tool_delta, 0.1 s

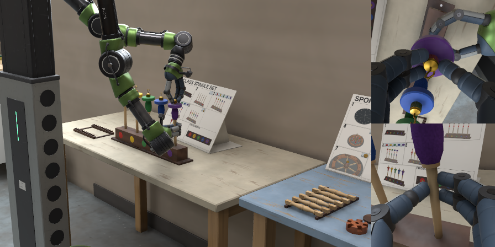R -49 595 2126, 47 0 89, 89 0 -47, 6, tips 0 -11 145, 12 12 146, -12 12 147. L -47 478 2130, 2 100 3, -60 4 -80, 12, tips 0 15 144, 12 -13 145, -12 -15 146. Base. Camera 740, 0 26 96, 100 0 0

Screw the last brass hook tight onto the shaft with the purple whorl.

R500498500483500500494t500513495i500491496m500490496 L501500500500498428499t500500500i500501500m500501500 B500500500
